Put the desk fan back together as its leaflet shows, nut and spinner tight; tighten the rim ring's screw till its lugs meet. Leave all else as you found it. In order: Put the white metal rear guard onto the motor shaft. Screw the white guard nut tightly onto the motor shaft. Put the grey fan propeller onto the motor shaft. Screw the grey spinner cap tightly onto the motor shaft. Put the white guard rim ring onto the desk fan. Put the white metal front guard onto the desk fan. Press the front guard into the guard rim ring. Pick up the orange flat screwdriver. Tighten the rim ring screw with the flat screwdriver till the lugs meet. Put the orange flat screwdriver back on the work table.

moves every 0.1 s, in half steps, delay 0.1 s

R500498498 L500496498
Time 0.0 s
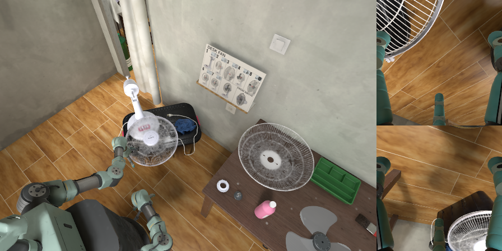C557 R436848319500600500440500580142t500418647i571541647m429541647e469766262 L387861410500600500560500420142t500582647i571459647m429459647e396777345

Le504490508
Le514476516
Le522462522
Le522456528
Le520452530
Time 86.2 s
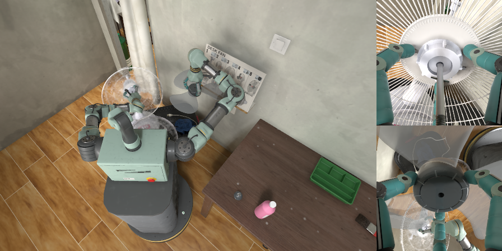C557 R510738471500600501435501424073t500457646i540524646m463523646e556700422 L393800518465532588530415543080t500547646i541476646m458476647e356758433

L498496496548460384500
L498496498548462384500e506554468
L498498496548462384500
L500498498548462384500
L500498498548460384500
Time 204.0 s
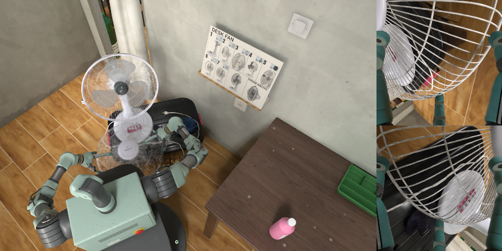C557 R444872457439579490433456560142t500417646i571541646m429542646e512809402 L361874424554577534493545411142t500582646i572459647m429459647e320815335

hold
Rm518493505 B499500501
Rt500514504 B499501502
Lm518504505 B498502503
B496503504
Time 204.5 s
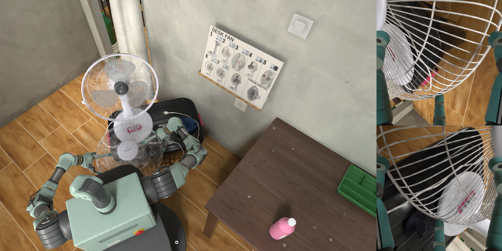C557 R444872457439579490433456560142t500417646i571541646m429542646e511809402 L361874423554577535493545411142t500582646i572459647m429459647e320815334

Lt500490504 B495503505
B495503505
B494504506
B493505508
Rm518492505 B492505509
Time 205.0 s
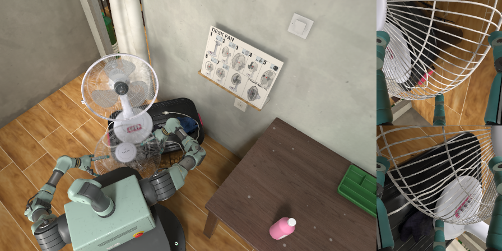C557 R440873454439579488432456558142t500418647i571541646m429542646e509809400 L358874419553577535495544411142t500582647i572459647m429459647e318814328

B492505509
Rt500514503 B491505509
Rt500515504 B491506509
Rm518492506 Lt500489503 B491506509
B491506510
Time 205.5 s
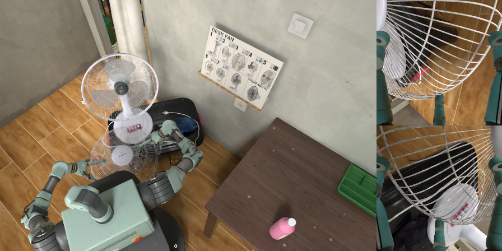C557 R434872449440579486430456556142t500418646i571541646m429541646e505809397 L354874411552577537498544410142t500582647i572459647m429459647e317814319

B491506510
Rm519492506 Lt500490503m519503506 B491506509
B492505509
B492505509
Lm519503505 B492505508
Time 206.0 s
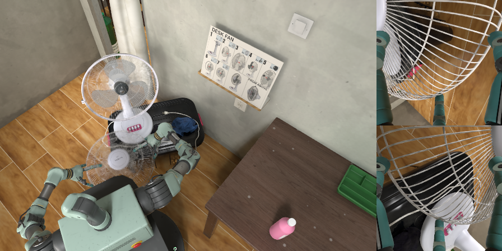C557 R429872443440579484428456553142t500418646i571541646m429541646e501809395 L349874402550577539501545410142t500582647i572459647m429459647e316814309

B493504507
B494504506
Rm519491506 Lt500491502 B495503505
Lm519503504 B496503504
B497502504
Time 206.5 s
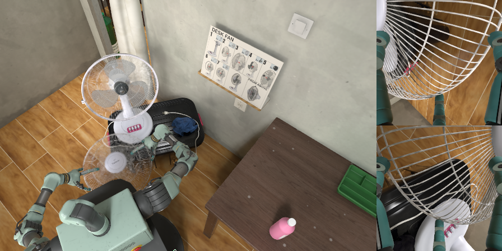C557 R425872439441579483427456552142t500418646i571541646m429541646e499809393 L347874397549577540504545411142t500582646i572459647m429459647e316814303

Rt500514505 Lt500491503
B499500501
B497502503
B493505507
B491506509
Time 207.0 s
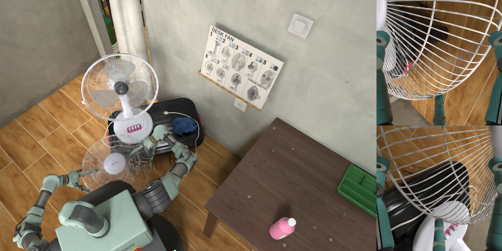C557 R423873438441579482426456551142t500418647i571541646m429541647e497809391 L345874394549577541505544410142t500582646i572459647m429459646e316814300

Lm519502505 B494504506
Lt500490504
Rt500514504m519493505
hold
hold
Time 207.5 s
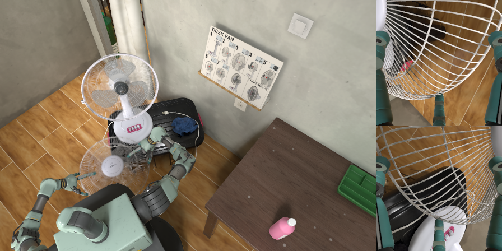C557 R421873435441579481425456550142t500418647i571541646m429541647e496809390 L344874391548577541506544411142t500582647i572459647m429459647e315815297

hold
Lt500491503
Rt500513504 Lm518502505
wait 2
R482458494510498514500 L514450506516502506500
R478422496522496522500 L510408506528502514500t500492503
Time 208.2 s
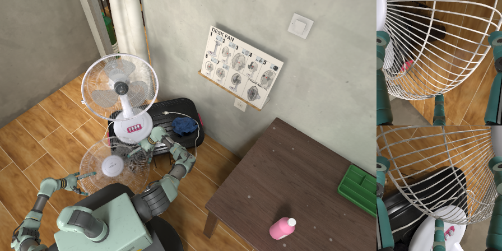C557 R421872435441579482425456550142t500418647i571541646m429541647e497809390 L344874391548577542506545411142t500582647i572459647m429459647e315814296

R474392498532496530500m518493506 L508374504538500520500
R472384498534494532500 L508364502540500522500
R472382500534494534500t500512504 L508366504542500522500
R470384502536494534500m518494505 L506366506542502524500
R470386504536494534500 L506370508542502524500t500492502
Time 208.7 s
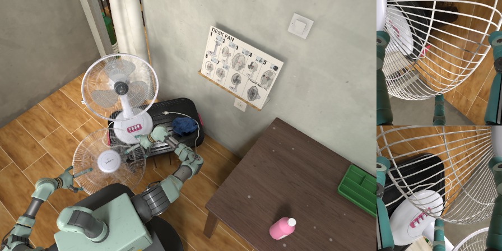C557 R418852437428569498434433535142t500417647i571541646m429540647e509806386 L342850391534572560498565424142t500582647i572459647m429459647e307809286

R468386506536494532500 L504372508542502524500
R466386510532494532500 L502372512540502522500e492494492
R464384514532494530500t500512503m519495505 L500374514538502520500
R462384518530494528500m519496505 L498374518536502520500
R460384520530494526500 L496376522534504520500
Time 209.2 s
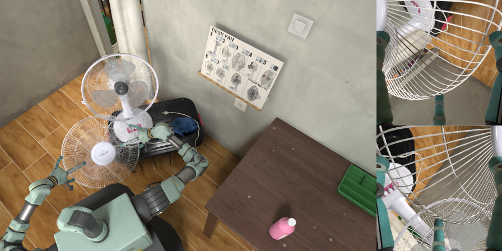C557 R414831441417554511448416516142t500417646i571541646m429540647e513805385 L339827393521561577486579441142t500583646i572459647m429460647e304807283

R458384522528494526500 L494378524534504520500
R458386524530492526500t500513504m518496505e458512518 L492380526534504520500t500491503
R456386524530492526500 L492382526534504520500m518501504
R456386524530492526500m518497504 L492382526534504520500
R454386526530494526500 L492382526534504520500m518500504
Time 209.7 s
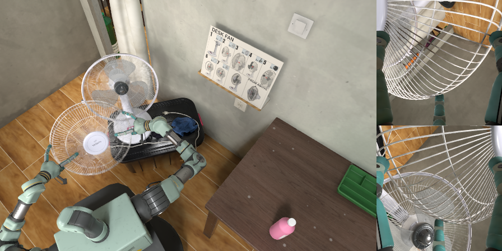C557 R407806449408534520464407494142t500417646i571541646m429540647e507805388 L334801398511543590472588461142t500583646i572459647m429460647e301802286

R456390524528494524500 L492388526532504520500t500490504
R464420514520494518500m518497505 L498420520522504514500
L508454512
R484480494504494506500t500514505 L514480506506506502500
hold
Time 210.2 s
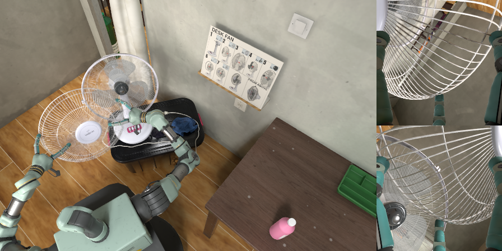C557 R402790454405520524475405479142t500417646i571541646m429541647e501805391 L330784402505530595462589475142t500583646i572459647m430460647e300799289

hold
Lm517500504
Rm517496505
Rt500513504 B501499499
B502499498
Lm516499504 B503498497
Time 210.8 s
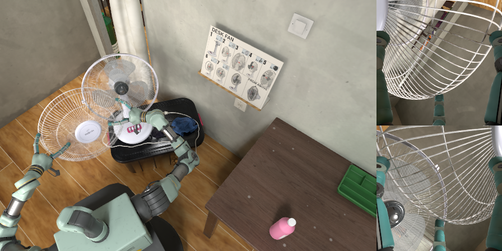C557 R402790454405519524476405479142t500417647i571541646m430541647e501806391 L330783402505529596462589476142t500583646i572459647m430459647e300799289

B504497496
L516498504 B505496495
Rm516496505 B506496494
B507495493
B508495492
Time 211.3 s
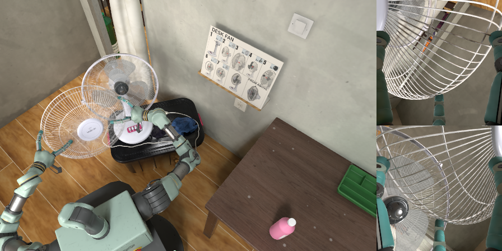C557 R406790458405519526475405479142t500417647i571541646m429541647e503806393 L332783407507529596461589476142t500583647i572459647m430459647e300799296

B508495491
Lt500489503 B508494491
Rt500512504 Lm516499504 B509494491
B509494491
B509494491
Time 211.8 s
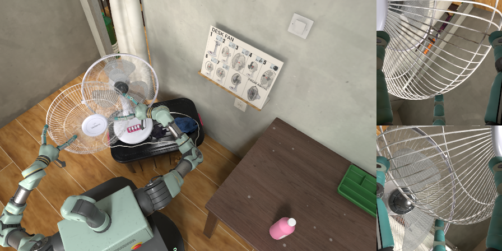C557 R411790464406519529475405480142t500417647i571541646m429541647e507806396 L337783415510529595460589477142t500582646i572459647m429458647e301799306

Lm515500504 B509494491
B509494491
B508494492
B507495493
Lm515501505 B507496493
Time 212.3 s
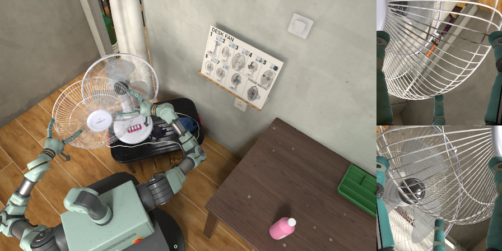C557 R417790470407519532474405481142t500417647i571541646m429541647e510806399 L341783424513529595460589479142t500582646i572459647m429458647e302799315

Rt500512503 B506496493
Rm516497504 B505496494
Lm515501504 B504497496
Rt500512504 B504498497
Lt500491504 B503498498
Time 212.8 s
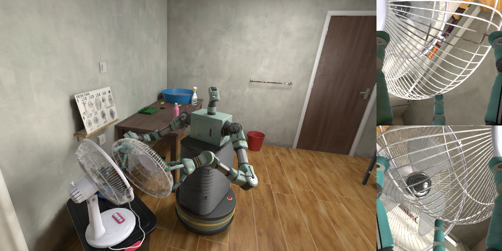C520 R403663524513519403529405485142t500417646i571541646m429541646e425678639 L478656477409529469537589473142t500582646i572459647m429459647e594672491

hold
Rt500513504 Lm515501503 B500500499
Rm516498505 B501500499
Lt500490503m514501503 B502499498
Lm514500503 B503498497
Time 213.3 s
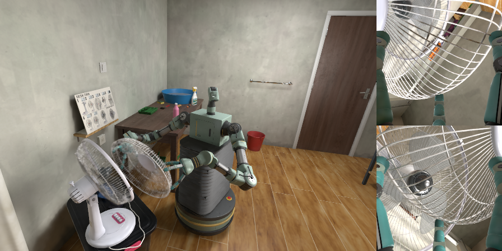C520 R402662525513519403529405485142t500417646i571541646m429541647e424679640 L477656477409529470537589473142t500583647i572459647m430459647e592672490

B503497496
B504497495
Lm514500504 B506496495
Rm515497504 B507496494
Rt500513504 B507495493
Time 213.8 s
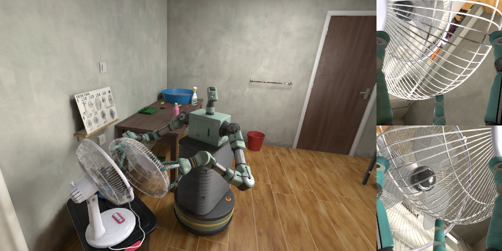C520 R398663526511519402529405485142t500417646i571541646m429541647e422679641 L472656477409529471537589473142t500583647i572459647m429459646e587672488

B507495492
B508494492
B508494491
Lm514500504 B509494491
Rt500514505 B509494491
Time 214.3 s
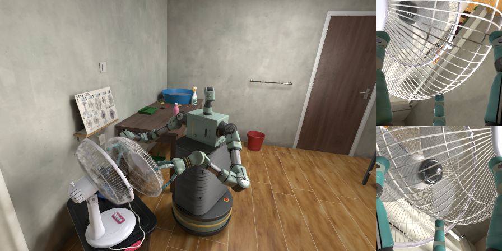C520 R391663529508519402528405484142t500417646i571541646m429541647e419679643 L464656478408529474536589472142t500583647i572459647m429459646e580672486

Lt500490503 B509494491
B509494491
B509494491
Rt500513504 B508494491
B508494491
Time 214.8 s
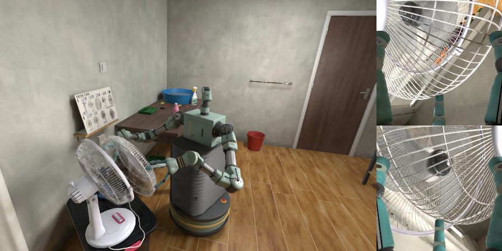C520 R383663532505519402528405483142t500418647i571541646m429541647e414678645 L454656479407529477535589470142t500583646i572459647m429459647e571672483

B508495492
B507495493
B507496493
B506496494
Rt500512504 Lm514499504 B505496495
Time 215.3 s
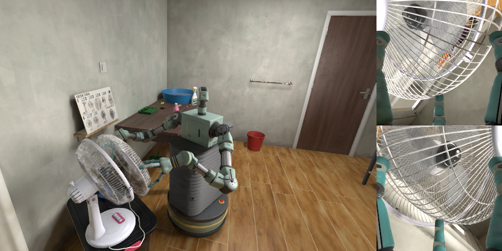C520 R376663536502519402527405482142t500418647i571541646m429541647e411678648 L445656480406529480534589469142t500583646i572459647m429459647e561672481

B504497496
Rm514497505 B504498496
Lt500490503 B503498497
hold
Rm515497504 B501499499
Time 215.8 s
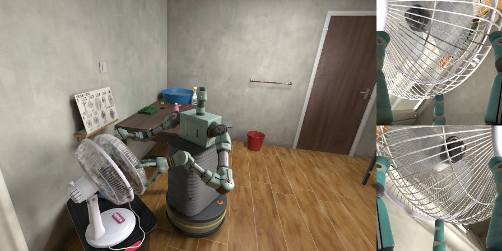C520 R372663537501519402527405482142t500417647i571541646m429541647e409678649 L441656481406529481534589469142t500583646i572459647m429459647e558672480

Rt500512503 Lm515500504 B504498496
B507495492
B507495493
Lt500490504
hold
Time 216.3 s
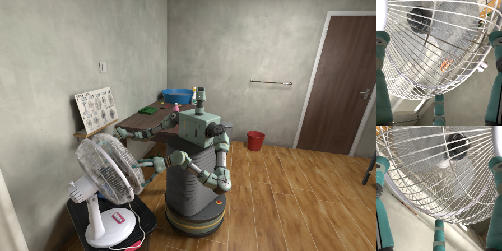C520 R368663539499519402526405481142t500417646i571541646m429541647e407678650 L436657482406529483533589468142t500583646i572459647m429459647e553672479

Rt500512504
Lt500489503
hold
hold
hold
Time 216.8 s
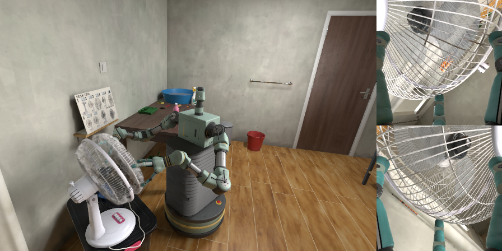C520 R368663539499519402527405481142t500417646i571541646m429541647e407678650 L436656482406529483533589468142t500582646i572459647m429459647e553672479

Lm515500503
hold
hold
R501494476 L479500498504506502500
R490496463501496498500t500513504m515498504 L466504482
R483500455 L458508476
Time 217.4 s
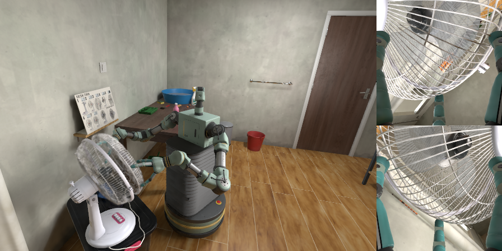C520 R367663538499519402527405481142t500417646i571541646m429541647e406678648 L435657480406529483533589469142t500582646i572459647m429459646e552671479

R487504457 L461508479m514500504
R496502469t500513505 L472504492t500490504
R507498479 L483500502
R512496486
Rt500513504
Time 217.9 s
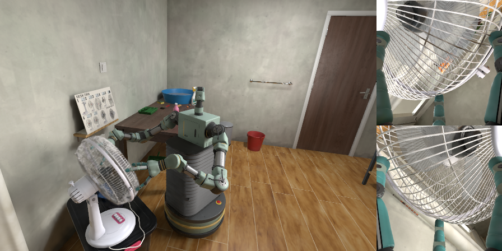C520 R363664533499520402527406480142t500417647i571541646m429541647e405678643 L431658475406529483533589469142t500583647i572459647m429459646e550671479

Lm514500504
Rm514497504
R513494489 L490498515
R510494485 L488498514504506502500
R505496482499494497500t500512503 L485500510m514500504
R504496480 L484500509
R504498480 L485500508t500490503
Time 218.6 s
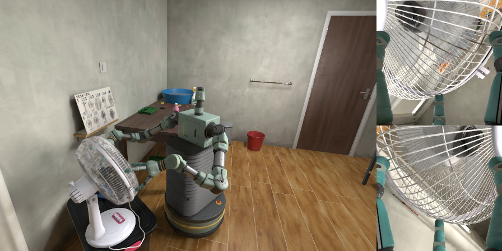C520 R362664532499521402526406480142t500417646i571541646m429541647e405677641 L430659474406529483533589469142t500582647i572459647m429459647e549671479

R508498481t500512504 L485500508
R508498481 L485500508
R509498482 L485500508
R509498482 L486498509
R511496483 L488498510
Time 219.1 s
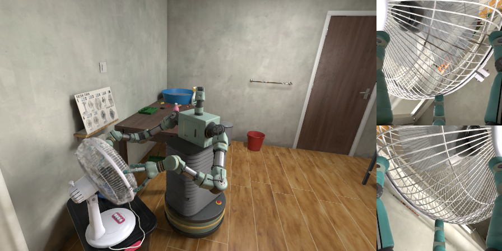C520 R361665531499521402526406480142t500417646i571541646m429541647e404677639 L428660473406529483533589470142t500583647i572459647m429459647e548670479

R510496485t500513504 L487498511
R509496482 L487498511
R509498482m513498504 L486498509
R502498501500500500500 L502498501500500500500
hold
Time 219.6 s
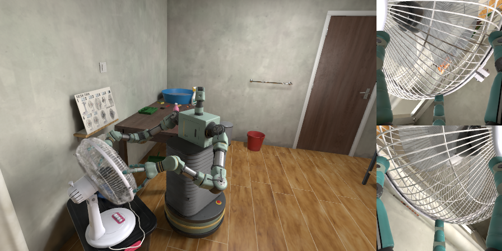C520 R360665530498521402526406479142t500418647i571541646m430542647e404677638 L428660472406530483534589470142t500582647i572459647m429458647e548670479

Rt500512504
Lt500493502m511502504
Rt500509503m510495504 Lt500495501m509503503
Rt500508503m509494504 Lt500496501
Rm508494503 Lm508504502
R504494497t500507502 L501498503t500497501m507503502
R503494499t500507502m507494503 L505498498t500498501m506503502
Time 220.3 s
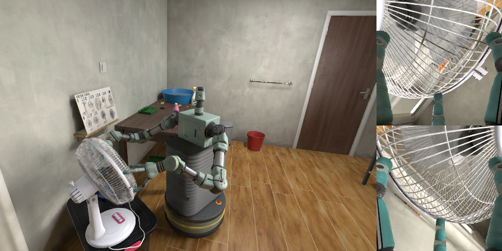C520 R360666531498521402526406479142t500420648i571541646m432541648e404677639 L429660472406529482534589470142t500579647i572459647m433459648e548671479

R500494500t500506501m506495502 L512498495m505502502
R498494504m504496502 L520496492t500499501m504502502
R496494507t500503501m502497501 L532492494t500501500m502501501
R493494512m500498500 L548488498t500503499m499500500
R492494516t500499500m497501499 L571486506501504503500t500503499m494499498
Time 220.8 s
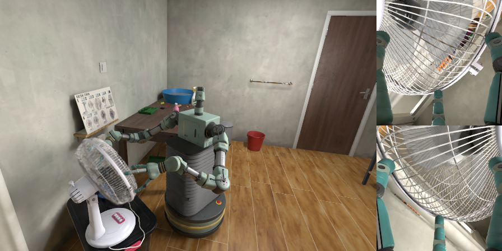C520 R359665532499521402526406480139t500424649i571541646m436537649e404677639 L433659471406529483533589470142t500579648i572459647m436461649e553669477

R491494522t500497499m494504497 L591490507501506503500t500503499m493498497
R495490531t500495498 L602506486503514508500
R504486540t500496498m496503498 L600520460503522511500
R510484541t500497499 L588528445504522514500i499500500
R514484537 L571524443504518514500
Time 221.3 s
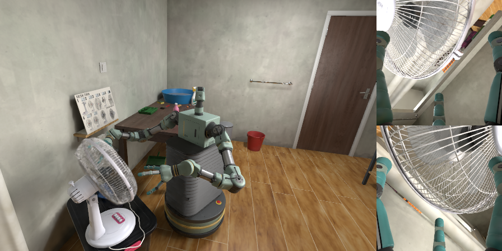C520 R358664538499521402526406480142t500419647i571541646m430541647e404676644 L452661467403525494526591468142t500582647i571459647m429459647e577663476

R515484531 L558520449503514511500
R518482530 L553518451503512508500e543492509
R524476526501496498500 L558522449502514510500e527538526
R533466524501490498500 L566524447503518511500e516570538
R542456520504486497500 L574528442504522514500e504580540
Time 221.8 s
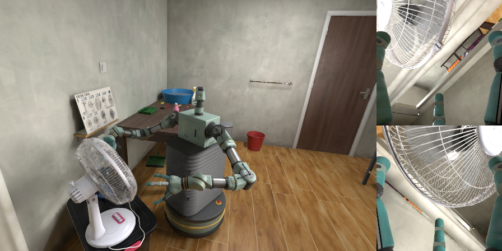C520 R361660544500521402526406480142t500418647i571541646m430541647e404675650 L463666458402519503518593468142t500582647i571459647m429459647e587660478

R550448517504484497500 L586532432505524516500
R555442516505482496500 L594536425506526519500e474564527
R558436515505480496500 L601538420505528521500e450554517
R553440515505482496500 L592536429504526518500e436538505
R536460510 L563524454502518513500e446522499
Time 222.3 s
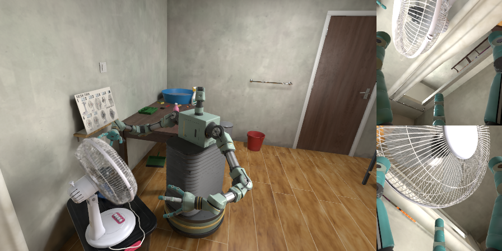C520 R373649547513524404526405480142t500418647i571541646m430541647e401666656 L483674441403507522500596471142t500582647i571459647m429459647e582675484

R520480506 L531510480
hold
R503496504498498499500
hold
hold
